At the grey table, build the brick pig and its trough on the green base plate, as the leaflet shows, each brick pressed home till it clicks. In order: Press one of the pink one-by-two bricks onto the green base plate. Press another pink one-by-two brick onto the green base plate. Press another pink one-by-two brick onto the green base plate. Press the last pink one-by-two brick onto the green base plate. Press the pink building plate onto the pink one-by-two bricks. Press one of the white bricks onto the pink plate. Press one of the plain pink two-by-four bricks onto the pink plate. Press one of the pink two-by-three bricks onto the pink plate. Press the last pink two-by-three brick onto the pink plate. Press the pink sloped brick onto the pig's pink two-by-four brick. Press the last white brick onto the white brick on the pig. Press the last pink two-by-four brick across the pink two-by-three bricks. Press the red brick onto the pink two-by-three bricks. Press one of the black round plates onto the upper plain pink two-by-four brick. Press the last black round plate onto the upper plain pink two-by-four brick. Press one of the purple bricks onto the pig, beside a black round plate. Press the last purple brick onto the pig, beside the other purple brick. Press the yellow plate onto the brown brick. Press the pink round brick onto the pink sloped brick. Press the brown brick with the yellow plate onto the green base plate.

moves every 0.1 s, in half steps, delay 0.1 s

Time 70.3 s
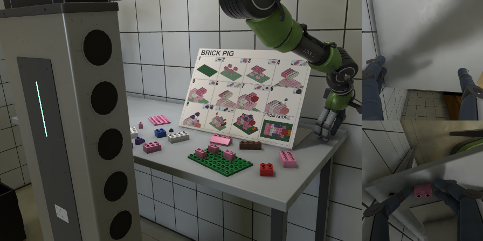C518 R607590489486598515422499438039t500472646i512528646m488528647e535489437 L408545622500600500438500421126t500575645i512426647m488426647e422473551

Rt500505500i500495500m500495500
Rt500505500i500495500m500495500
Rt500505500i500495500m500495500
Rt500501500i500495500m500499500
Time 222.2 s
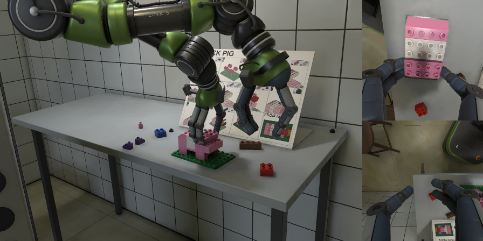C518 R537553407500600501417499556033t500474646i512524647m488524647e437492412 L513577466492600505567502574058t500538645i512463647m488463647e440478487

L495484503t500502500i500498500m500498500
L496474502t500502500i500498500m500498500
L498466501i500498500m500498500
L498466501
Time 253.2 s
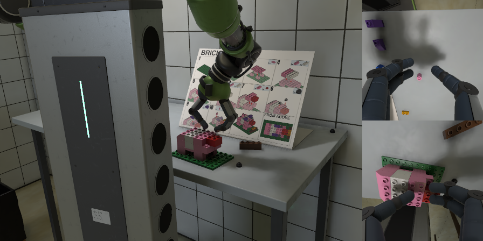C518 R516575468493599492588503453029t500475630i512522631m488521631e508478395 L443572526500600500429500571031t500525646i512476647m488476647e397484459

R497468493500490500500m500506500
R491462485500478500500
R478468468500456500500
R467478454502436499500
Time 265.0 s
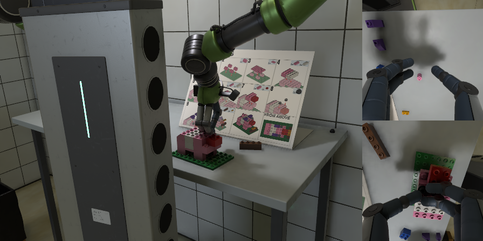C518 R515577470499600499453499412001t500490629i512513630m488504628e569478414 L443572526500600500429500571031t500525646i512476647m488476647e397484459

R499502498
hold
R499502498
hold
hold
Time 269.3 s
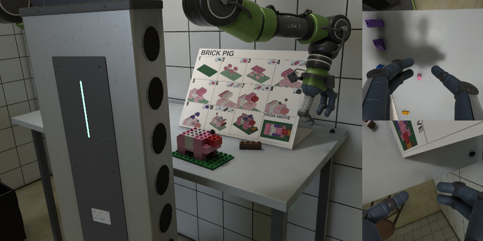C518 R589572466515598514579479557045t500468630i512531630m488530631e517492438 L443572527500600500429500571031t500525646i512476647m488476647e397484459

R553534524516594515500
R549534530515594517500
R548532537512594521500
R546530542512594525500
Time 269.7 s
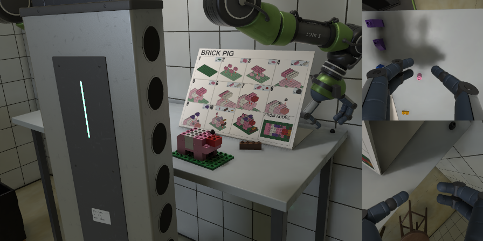C518 R598577470515598515598484508045t500468630i512531630m488530631e528493442 L443572527500600500429500571031t500525646i512476647m488476647e397484459

R545526549511594524500
R543524555510594522500
R539520564511596519500
R535516570512596516500
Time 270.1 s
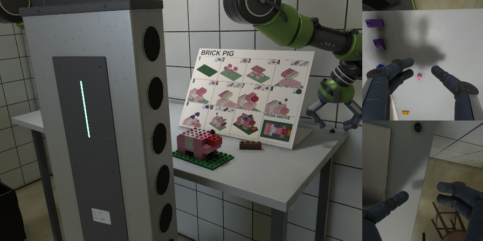C518 R605582477510599514590497457045t500468630i512531630m488530631e539492445 L443572527500600500429500571031t500525646i512476647m488476647e397484459

R529512577513596514500
R528506582512596512500
R524502584512590512500
R519500582511582510500
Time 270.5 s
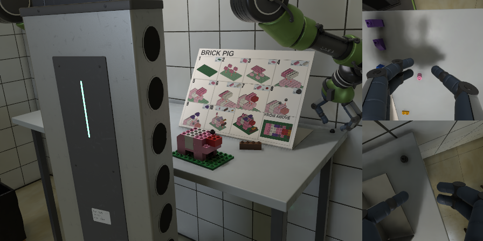C518 R611584489508599515556508417045t500468630i512531630m488530631e542491446 L443572527500600500429500571031t500525646i512476647m488476647e397484459

R512498567511564508500
R506498550509546505500
R502498528505528502500
R501498513
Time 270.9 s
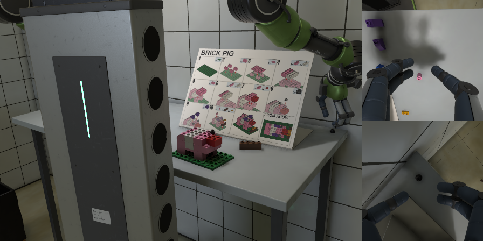C518 R613584501509598516519514403045t500468630i512531630m488530631e541491447 L443572527500600500429500571031t500525646i512476647m488476647e397484459

hold
hold
hold
hold
hold
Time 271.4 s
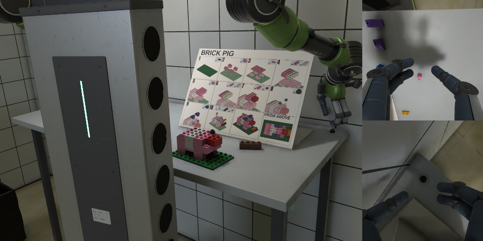C518 R614584503510598517513516402045t500468630i512531630m488530631e540491447 L443572527500600500429500571031t500525646i512476647m488476647e397484459

R499498498
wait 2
R503504501t500505500i500495500m500495500
R504512503498500501500
R508526507495502504500t500505500m500495500
R508536507492502506500t500505500i500495500m500495500
R507540506t500505500i500495500m500495500
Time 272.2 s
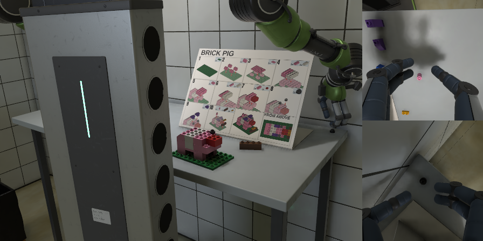C518 R614587503509598515512514402035t500474629i512526630m488525631e542491448 L443572527500600500429500571031t500525646i512476647m488476647e397484459

R504538503t500505500m500495500
R501530502t500505500i500495500m500495500
R497524499t500505500i500495500m500495500
Rt500505500m500495500
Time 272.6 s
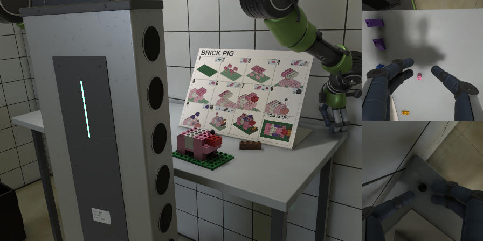C518 R615593504507599513512512401023t500480629i512521630m488519631e549490451 L443572527500600500429500571031t500525646i512476647m488476647e397484459

Rt500505500i500495500m500495500
Rt500505500i500496500m500495500
R500500500t500505500i500496500m500495500
Rt500505500i500495500m500495500
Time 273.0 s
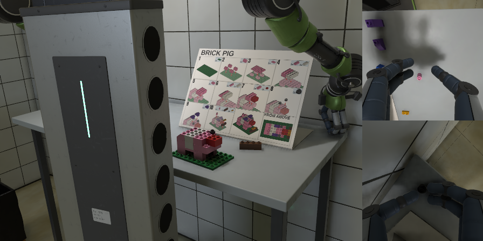C518 R615594504507599513512512401012t500486629i512515630m488514631e550489452 L443572527500600500429500571031t500525646i512476647m488476647e397484459

Rt500505500m500495500
Rt500505500i500495500m500495500
Rt500500499i500501500m500495500
Rt500501500i500499500m500500499
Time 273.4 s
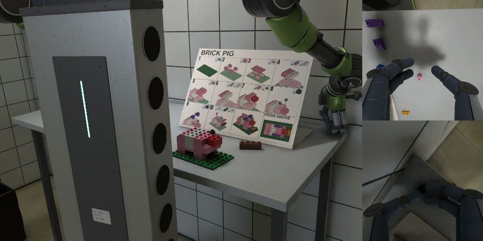C518 R615594504507599513512512401003t500490630i512513631m488508631e550489452 L443572527500600500429500571031t500525646i512476647m488476647e397484459

Rt500503498i500497499m500499499
Rt500506497i500495498m500498498
Rm500498499
hold
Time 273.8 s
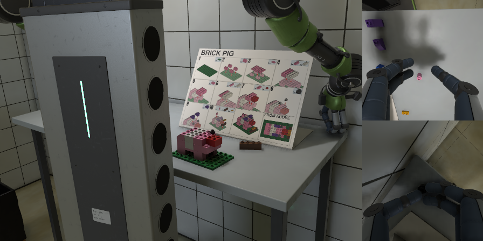C518 R615594504507599513512512401002t500490630i512513631m488506629e550489452 L443572527500600500429500571031t500525646i512476647m488476647e397484459

Ri500494497
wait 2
R499498498
hold
R499496498
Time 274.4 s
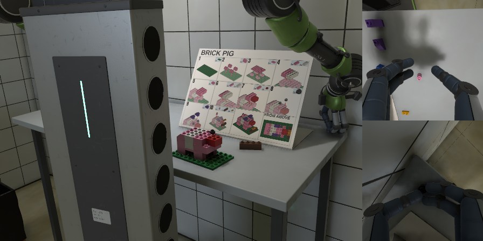C518 R615594504507599513512512401002t500490630i512513631m488505629e550489452 L443572527500600500429500571031t500525646i512476647m488476647e397484459

R499494498500502500500
R499486498501506502500
R497478499502512504500
R494470492502520508500
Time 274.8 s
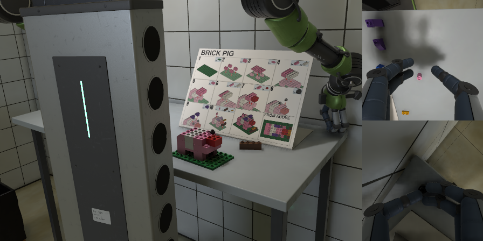C518 R615593504507599513510512401002t500491629i512514631m488505629e549489452 L443572527500600500429500571031t500525646i512476647m488476647e397484459

R484466481503526512500
R468470451502534519500
R444478418502538523500
R425492387500532524500
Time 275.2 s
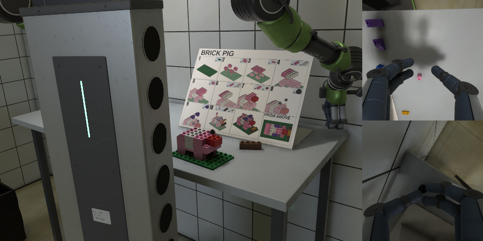C518 R613589500502599513494514401002t500491629i512514631m488505629e543491449 L443572527500600500429500571031t500525646i512476647m488476647e397484459

R411502372501520522500
R403508364501500517500t500506497i500492496m500498499
R398508362501480511500i500492495
R393508362503460505500
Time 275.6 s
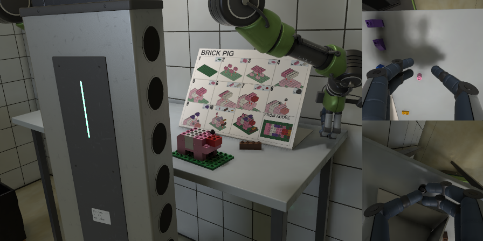C518 R599589480492599515483513402001t500491630i512514631m488505629e529493442 L443572526500600500429500571031t500525646i512476647m488476647e397484459

R391506366504444500500i500491495
R382502376506430495500
R375496398507418492500
R372484458508410489500
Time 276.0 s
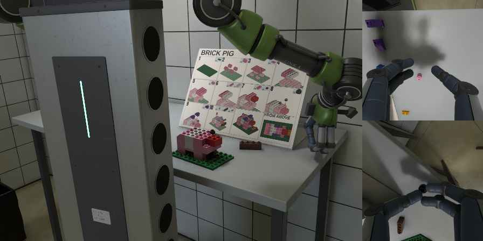C518 R582589458488598514513516402001t500491630i512514631m488504628e519492443 L443572526500600500429500571031t500525646i512476647m488476647e397484459

R377474525508406489500
R396468584507406488500
R417466619509408487500
R429466635509412487500
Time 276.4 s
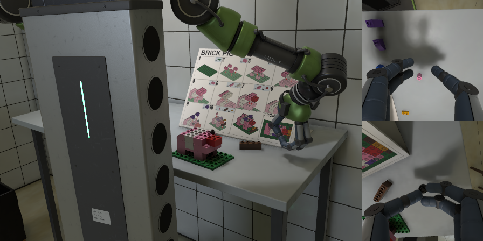C518 R563586462488599512560517421001t500491630i512514631m488504628e507490444 L443572526500600500429500571031t500525646i512476647m488476647e397484459

R429466640510416489500
R416464637510422489500
R403460632508428489500
R384458621506440490500
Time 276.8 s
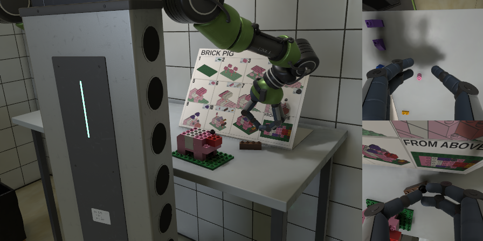C518 R551580483490599511589514457001t500491630i512514631m488504628e505489431 L443572526500600500429500571031t500525646i512476647m488476647e397484459

R367458607506454493500
R355458590506470495500
R345458575505480496500
R349460560504486498500
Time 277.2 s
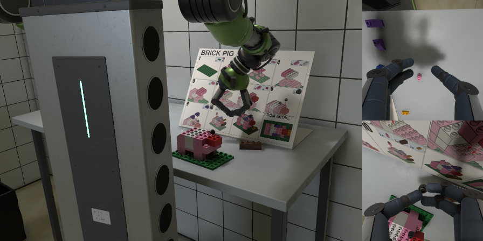C518 R530573499493599510598509481001t500491630i512514631m488504628e514489420 L443572527500600500429500571031t500525646i512476647m488476647e397484459

R360464550
R385470538
R416478528504498503500
R449486518
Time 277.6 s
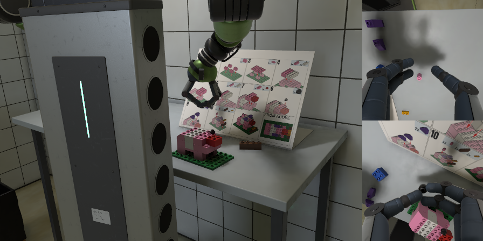C518 R509568507494599510599508486001t500491630i512514631m488504628e525489416 L443572526500600500429500571031t500525646i512476647m488476647e397484459

R474494510
hold
hold
hold
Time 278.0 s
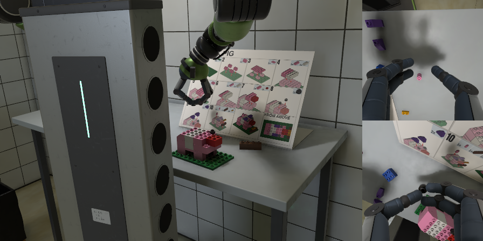C518 R505567508493599511599509486001t500491630i512514631m488504628e527489417 L443572527500600500429500571031t500525646i512476647m488476647e397484459

hold
hold
hold
R501500502
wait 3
B499500498
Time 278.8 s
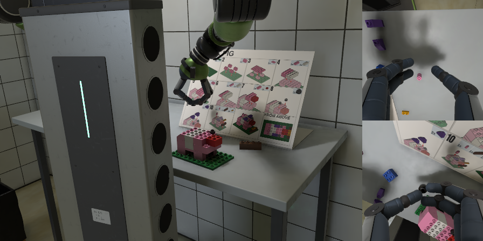C518 R505567509493599512599509486001t500491630i512514631m488504628e527489417 L443572527500600500429500571031t500525646i512476647m488476647e397484459

Ri500490494 B497501491
B493503479
B488504464
B483506451
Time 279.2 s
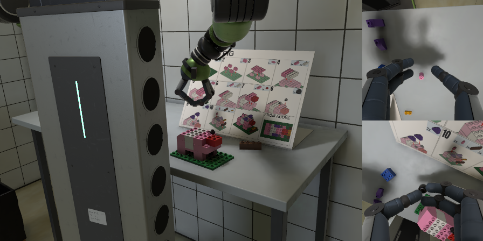C518 R506567506493599512598509482001t500491630i512514631m488504628e526489414 L445572526500600500432500573031t500525646i512476647m488476647e397484460

B480507441
B477509433
B475510426
B474510423
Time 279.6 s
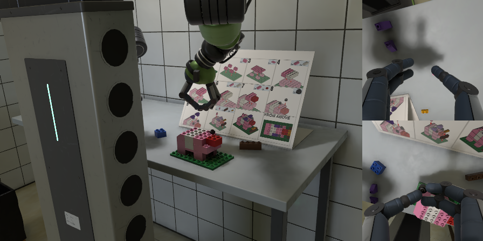C518 R509567491495599513593509465001t500491630i512514631m488504628e514489399 L453572522500600500446500584031t500525646i512476647m488476647e394484465

B475510423
B476510425
R500500500 B477509430
B479508437
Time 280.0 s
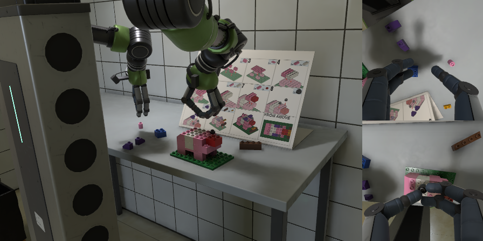C518 R510567473498599514583509445001t500491630i512514631m488504628e494489383 L462572516500600500467500594031t500525646i512476647m488476647e392484474

B482507447
B486505459
B491503472
B496501486
